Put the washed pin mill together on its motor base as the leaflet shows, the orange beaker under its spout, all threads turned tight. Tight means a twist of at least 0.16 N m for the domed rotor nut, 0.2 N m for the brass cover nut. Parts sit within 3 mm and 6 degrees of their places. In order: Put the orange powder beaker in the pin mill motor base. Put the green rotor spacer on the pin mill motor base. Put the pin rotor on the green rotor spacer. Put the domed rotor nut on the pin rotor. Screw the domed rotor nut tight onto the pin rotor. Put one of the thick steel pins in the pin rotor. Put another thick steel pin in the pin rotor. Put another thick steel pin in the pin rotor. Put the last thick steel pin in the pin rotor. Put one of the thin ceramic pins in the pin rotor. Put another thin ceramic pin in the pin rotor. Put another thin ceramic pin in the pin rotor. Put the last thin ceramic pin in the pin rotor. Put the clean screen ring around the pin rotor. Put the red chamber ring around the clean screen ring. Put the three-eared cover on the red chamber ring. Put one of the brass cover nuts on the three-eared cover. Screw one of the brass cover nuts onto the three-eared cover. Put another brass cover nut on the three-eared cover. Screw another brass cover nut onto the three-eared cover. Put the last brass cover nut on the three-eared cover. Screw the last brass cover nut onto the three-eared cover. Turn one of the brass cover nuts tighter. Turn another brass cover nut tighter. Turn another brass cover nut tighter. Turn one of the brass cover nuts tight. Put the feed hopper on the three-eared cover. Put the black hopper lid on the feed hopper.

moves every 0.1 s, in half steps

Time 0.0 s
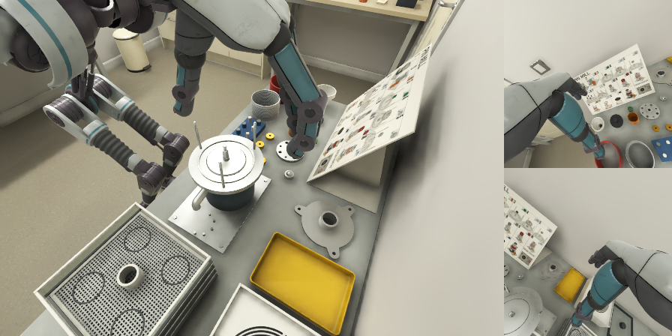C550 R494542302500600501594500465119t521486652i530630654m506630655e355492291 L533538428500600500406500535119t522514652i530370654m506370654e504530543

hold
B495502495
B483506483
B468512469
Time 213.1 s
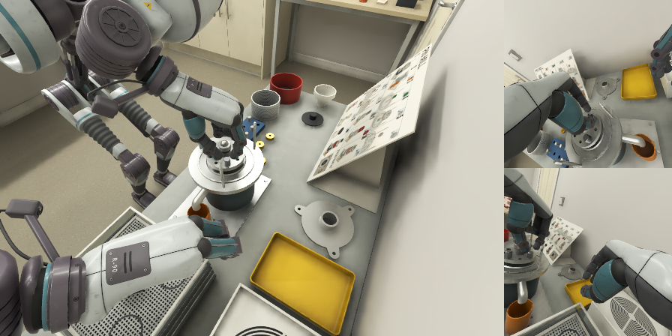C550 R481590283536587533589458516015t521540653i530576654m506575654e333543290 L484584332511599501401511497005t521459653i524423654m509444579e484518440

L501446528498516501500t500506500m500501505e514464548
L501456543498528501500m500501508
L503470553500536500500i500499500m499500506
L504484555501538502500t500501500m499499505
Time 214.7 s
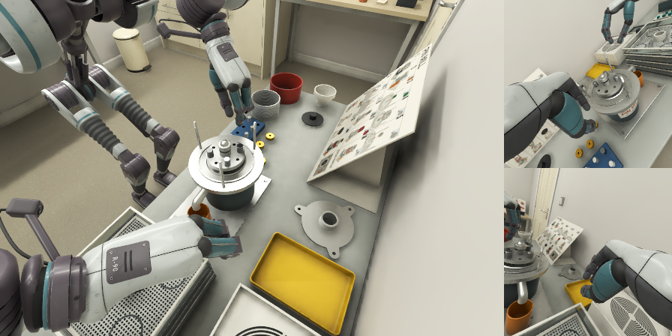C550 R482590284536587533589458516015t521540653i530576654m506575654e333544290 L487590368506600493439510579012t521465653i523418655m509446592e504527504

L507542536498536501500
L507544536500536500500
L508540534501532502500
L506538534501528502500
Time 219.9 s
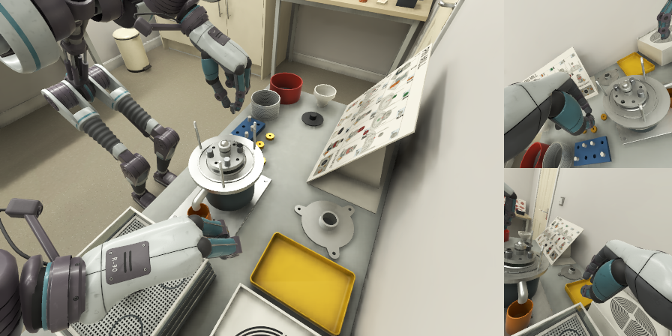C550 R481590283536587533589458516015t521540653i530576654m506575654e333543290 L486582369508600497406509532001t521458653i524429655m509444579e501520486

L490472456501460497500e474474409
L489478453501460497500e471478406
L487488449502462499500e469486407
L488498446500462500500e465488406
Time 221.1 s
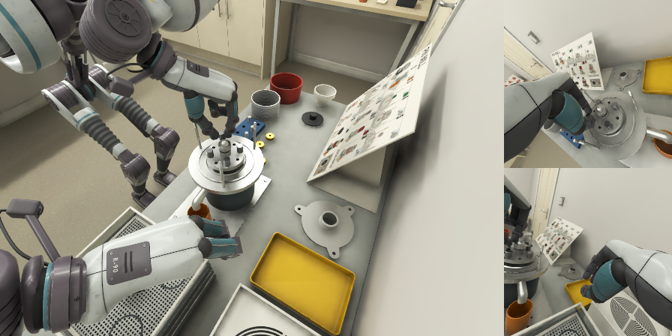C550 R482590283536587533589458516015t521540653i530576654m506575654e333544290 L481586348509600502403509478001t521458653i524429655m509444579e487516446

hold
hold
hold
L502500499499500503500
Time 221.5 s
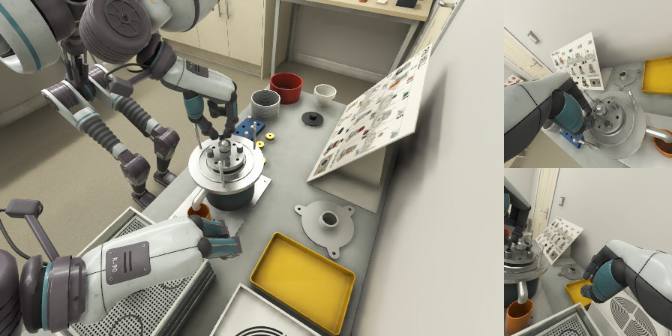C550 R481590283536587533589458516015t521540653i530576654m506575654e333544290 L481586348509600502403509478001t521458653i524429655m509444579e487516446

L502502499
L502504499499500503500
L500506500
L500508500
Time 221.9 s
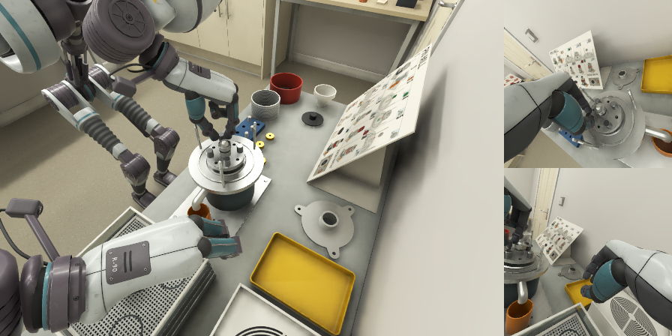C550 R481590283536587533589458516015t521540653i530576654m506575654e333544290 L481587347507600502403507478001t521458653i524429655m509444579e487517447

L500508500
L500506500
L500500500
hold
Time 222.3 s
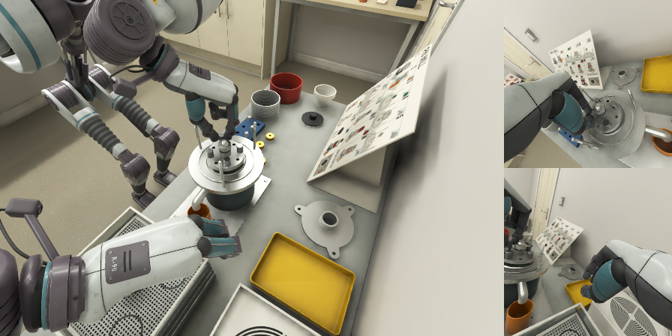C550 R481590283536587533589458516015t521540653i530576654m506575654e333544290 L481587348507600501403507478001t521458652i524429655m509444579e488517447

hold
hold
hold
hold
L500500500
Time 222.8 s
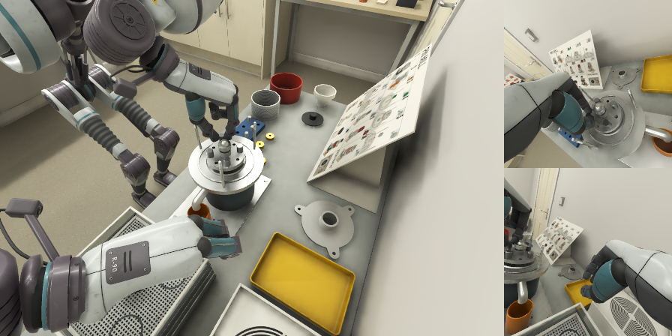C550 R481590283536587533589458516015t521540653i530576654m506575654e333544290 L481587347507600502403508478001t521458652i524429655m509444579e488517447

L500496500
L500494500
L501496502
L503498501
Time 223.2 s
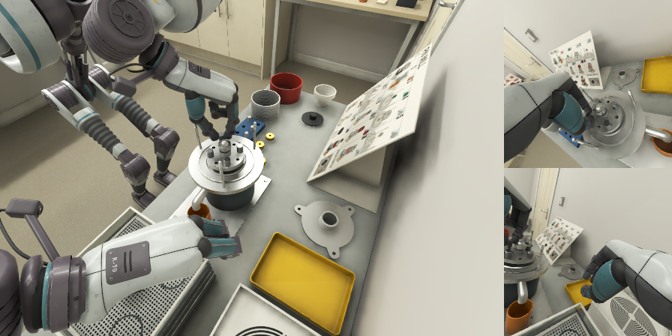C550 R481590283536587533589458516015t521540653i530576654m506575654e333544290 L481586347507600502403508478001t521458652i524429655m509444579e488517447

L503500501
L500502500
L500506500
L500508500
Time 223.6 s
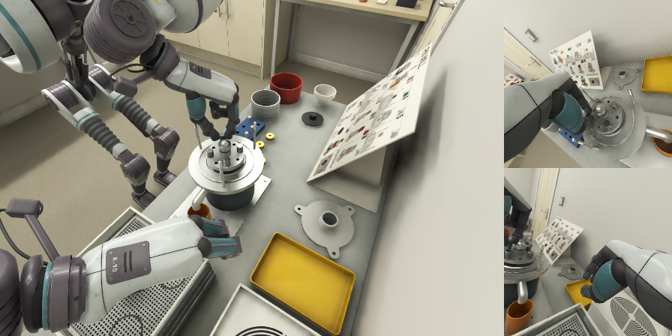C550 R481590283536587533589458516015t521540653i530576654m506575654e333544290 L481587348507600502403508478001t521458652i524429655m509444579e488517447

L500508500
L500506500
L500508500
L500510500
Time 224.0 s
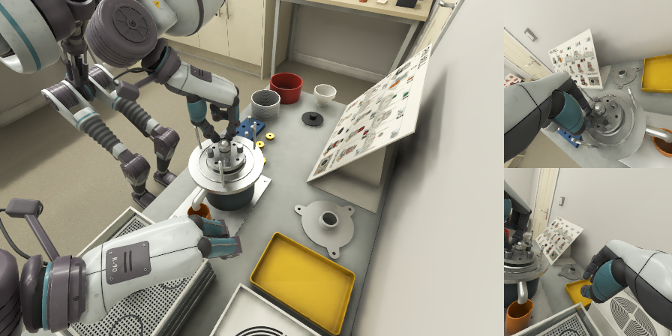C550 R482590283536587533589458516015t521540653i530576654m506575654e333544290 L481588348507600502403508478001t521458652i524429655m509444579e488518447

L500510500
L500506500
L498504501
Lt504488497
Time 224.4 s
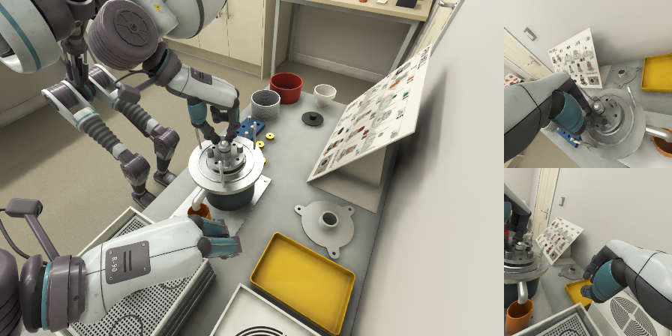C550 R481590283536587533589458516015t521540653i530576654m506575654e333544290 L481589348508600501403508478001t521458652i524429655m509444579e488519447

L500504500
L500500500
hold
hold
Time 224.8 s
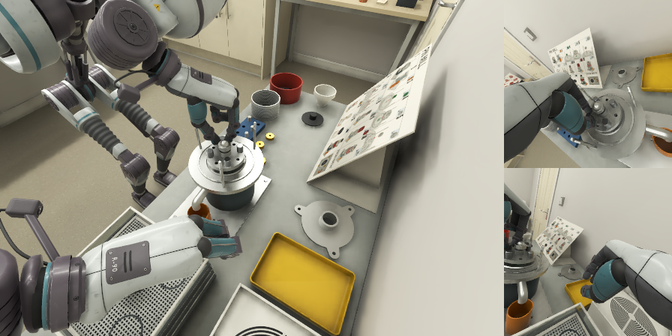C550 R481590283536587533589458516015t521540653i530576654m506575654e333544290 L481589348507600501403508478001t522458653i524429655m509444579e488519447

hold
hold
hold
L500502500500502500500t501493498i501508497
L500502500500504500500t500499500i500501500
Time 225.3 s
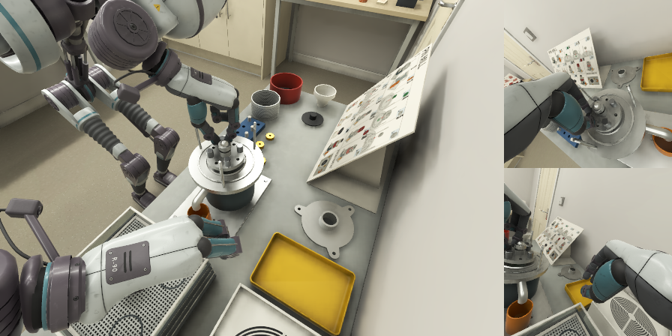C550 R481590283536587533589458516015t521540653i530576654m506575654e333544290 L481589348507600501403508479001t523458653i524429655m509444579e488519447

L500502500500500500500t500501500i500499500
L500500500
Lt500501500i500499500
L500498500500502500500t500501500
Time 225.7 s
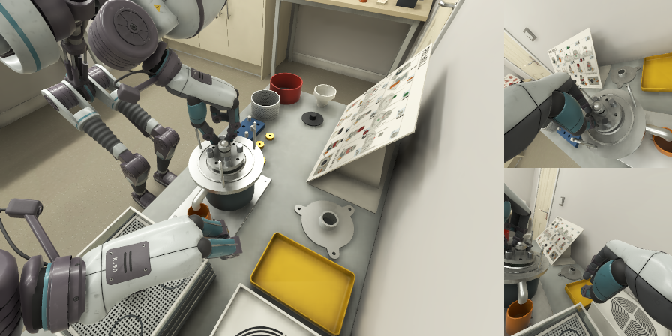C550 R481590283536587533589458516015t521540653i530576654m506575654e333544290 L481589348507600502403508478004t522460653i524427655m509444579e488519447

L500498500500504500500t500504500i499497500
hold
Lt500502500i499497500m500500502
Lt500499500i500497500m500499505
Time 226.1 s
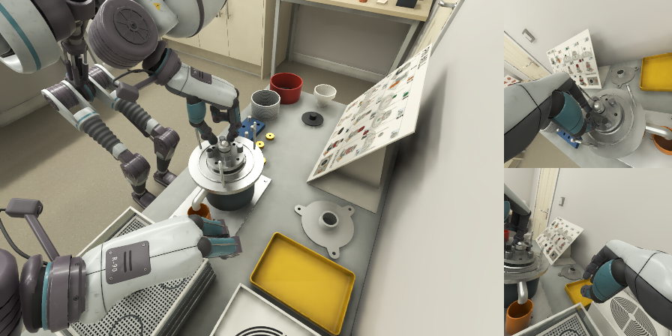C550 R481590283536587533589458516015t521540653i530576654m506575654e333544290 L481589348507600501402508480009t522463653i523424655m509444580e489519447

L500498500m500501508
L500486500t499499500m500504507
L501472502t499500500i499499499m500502506
L506458515t499501500i499498499m500501504
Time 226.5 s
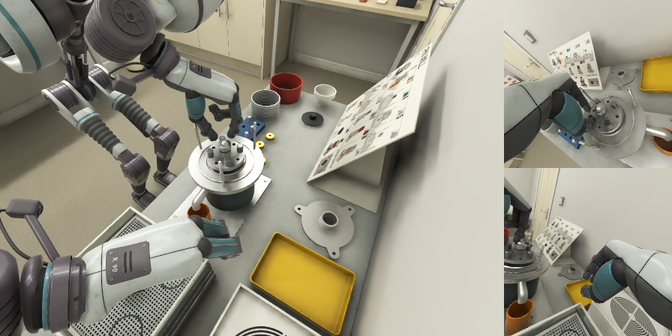C550 R482590283536587533589458516015t521540653i530576654m506575654e333544290 L481585348507600501402508480007t522462653i523422655m509447589e488518448

L510456533500504500500
L519478561503518501500t500501500m500499502e524478572
L525508585504530500500t500501500m500499502e536486600
L528538592506536499500
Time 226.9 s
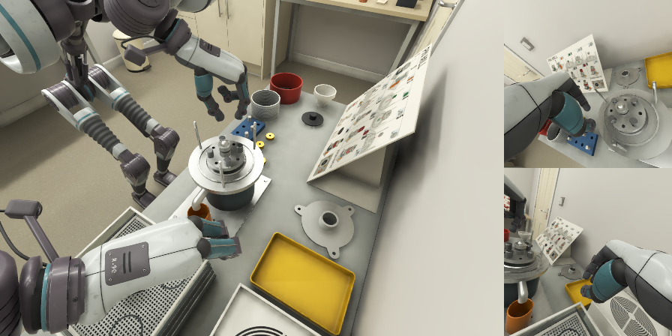C550 R481590283536587533589458516015t521540653i530576654m506575654e333544290 L484582359508600502401508491010t521463653i523420654m509446592e493514462

L526556587506538499500
L524570581506538499500
L522570578506538499500e529528603
L520566572506534499500
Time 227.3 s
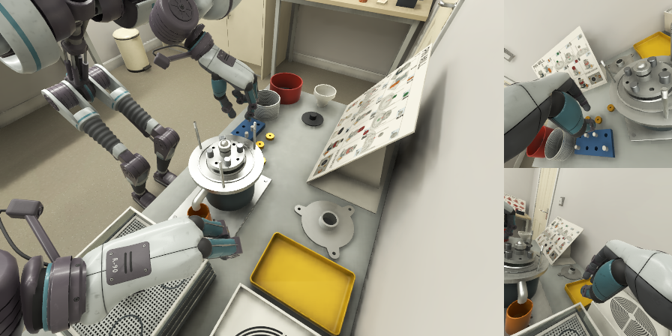C550 R482590283536587533589458516015t521540653i530576654m506575654e333544290 L490595377510599504402509520010t521464653i523420654m509446592e501519484

L517556565504528498500
L514544553502518499500
L511532541500508500500
L507514521500502500500
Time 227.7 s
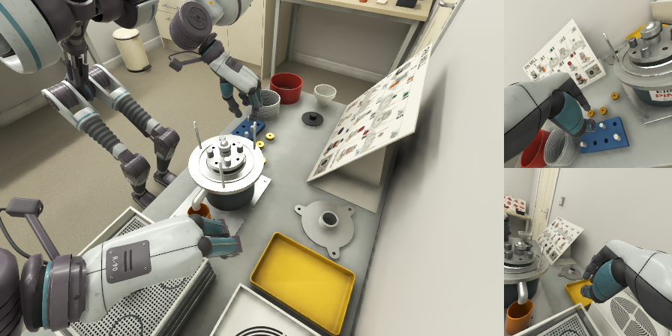C550 R482590284536587533589458516015t521540653i530576654m506575654e333544290 L493605389512599504406509534010t521464653i523420654m509446592e504525499

Le499494509
L500500500
hold
L500502500
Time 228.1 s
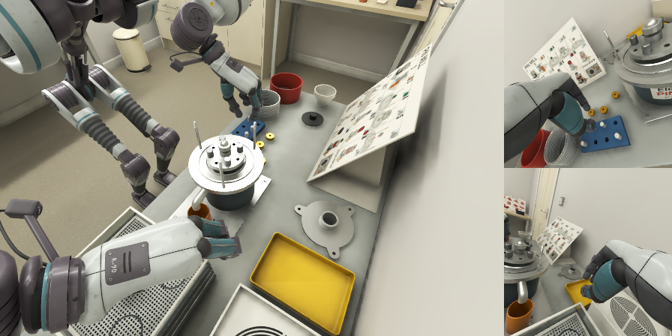C550 R481590283536587533589458516015t521540653i530576654m506575654e333544290 L493606389512599505406509534010t521464653i523420654m509446592e504525500

L500518500
L498536501
L498554501500498500500
L498560501500496500500e507532480
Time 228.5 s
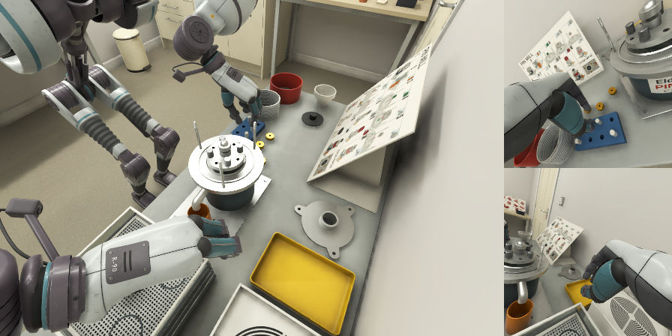C550 R481590283536587533589458516015t521540653i530576654m506575654e333544290 L493614390512599505406509533010t521464653i523420654m509446592e505529498

L498554501e504524483
Re498508501 L500540500e503518488
L499534503
L501516497t500498500
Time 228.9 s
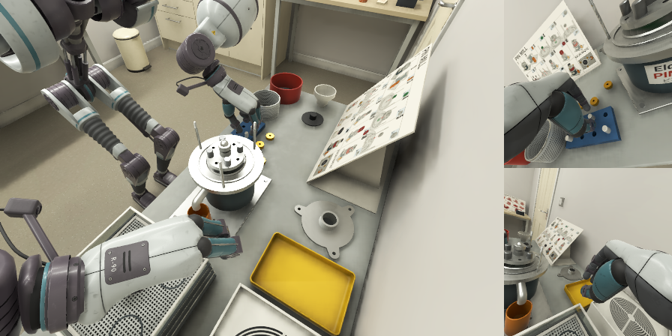C550 R482589283536587533589457516015t521540653i530576654m506575654e333544290 L493622390512599505406509532010t521464653i523420654m509446592e505533496

L498514501500502500500t500495500i500504500
L500502500500504500500
Lt500496500i500504500
L500500500500502500500t500496500i500504500
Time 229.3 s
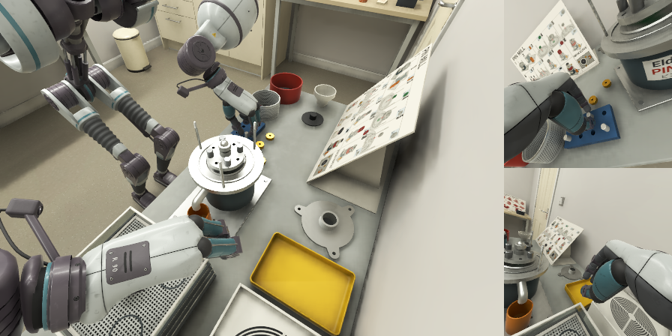C550 R481590283536587533589458516015t521540653i530576654m506575654e333544290 L493623390512599505406509534003t521458653i524424655m509446592e506534496

Lt500496500i500504500
Lt500496500i501504500
Lt500498500i500499500
Lt501496499i501504499m500500499
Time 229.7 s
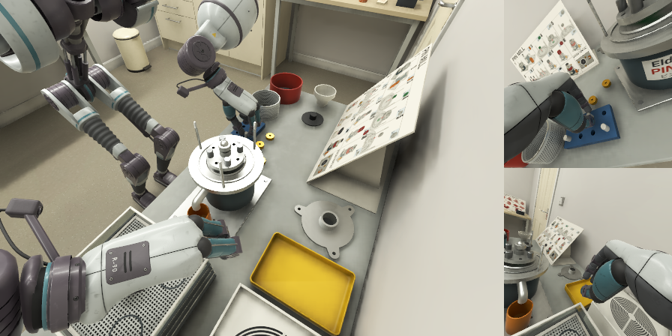C550 R481590283536587533589458516015t521540653i530576654m506575654e333544290 L493623390512599505407509534000t521456653i524426655m509446592e506534496

Lt501491497i501510497m500500496
Lt501488495i502514495
Lt501488496m500500496
Lt501487496i502513496m500500496
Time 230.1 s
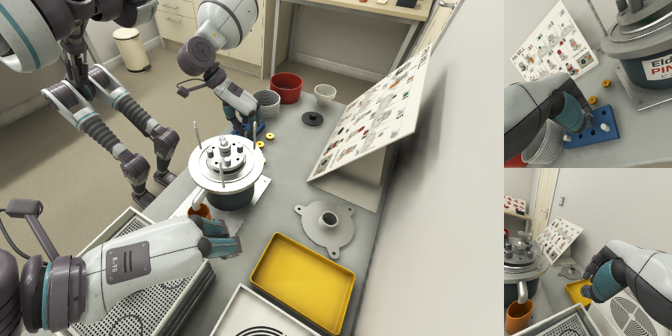C550 R481590283536587533589458516015t521540653i530576654m506575654e333544290 L493623390512599505407509534000t522455653i524428654m509446588e506534496

Lm500500496
Lm500500496
Lm500500496
Lt501491497i502510497m500500498
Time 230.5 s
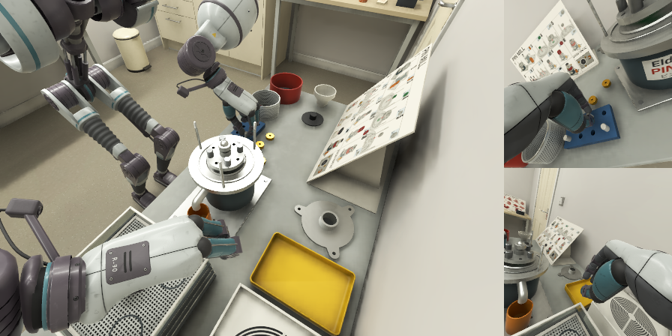C550 R481590283536587533589458516015t521540653i530576654m506575654e333544290 L493623390512599505407509534000t522454653i524428655m509446582e506534496

L500500500500498500500t500497499i500503499m500500501
L500500500500496500500t500501500i500499500m500500503
L500500500500498500500m500500502
L500500500500502500500t500501500
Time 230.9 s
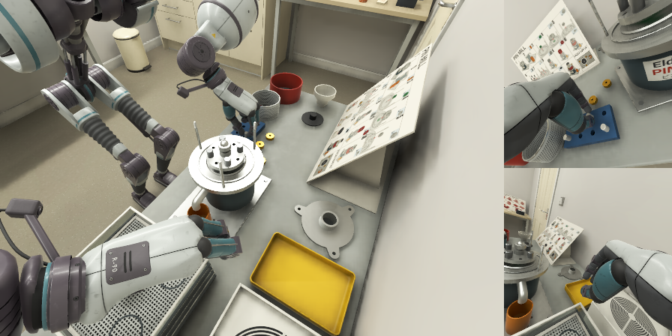C550 R481590283536587533589458516015t521540653i530576654m506575654e333544290 L493623390512599505406509533000t521456653i524426655m509446585e506535496

L500498500i500499500
L500496500500498500500t500503500i499497500
L501496502500498500500t500504500i499496500
L502498504500502500500m500500502
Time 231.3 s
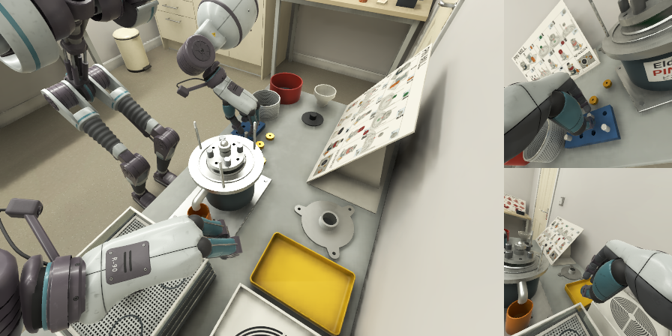C550 R481590283536587533589458516015t521540653i530576654m506575654e333544290 L493622390512599505406509533003t521459653i524424655m509446585e506534496

L502502506500502500500t500503500m500500503
L502504504500498500500t500499500i500502500m500500508
Lt500496500i500505500
L499502498500502500500
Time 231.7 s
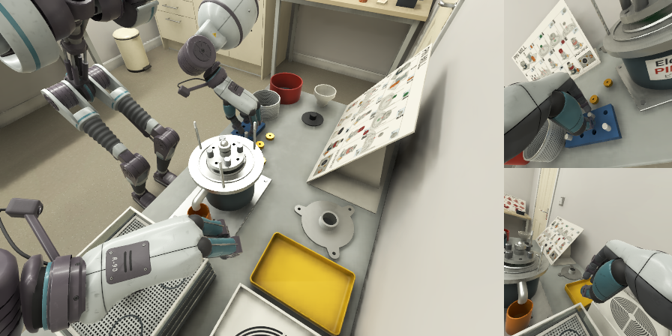C550 R482590283536587533589458516015t521540653i530576654m506575654e333544290 L493623390512599505406509533002t521458653i524425655m509446593e506535497

Lt500496500i501505500
Lt500497500i501505500
Lt500499500i500503499
Lt501494498i501507497m500500498
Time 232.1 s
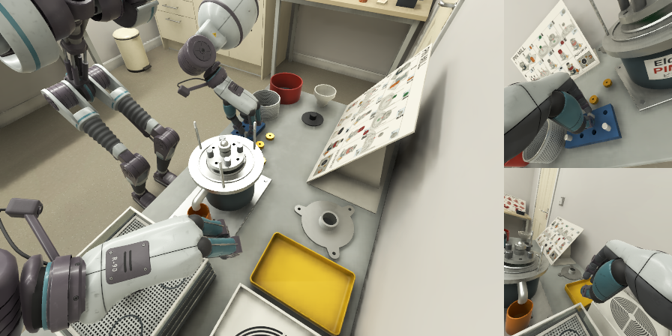C550 R481590283536587533589458516015t521540653i530576654m506575654e333544290 L493623390512599505406509534000t521457653i524428656m509446593e506535497

Lt501489496i502512495m500501496
Lt502487496i502513496
Lm500500496
Lm500500496
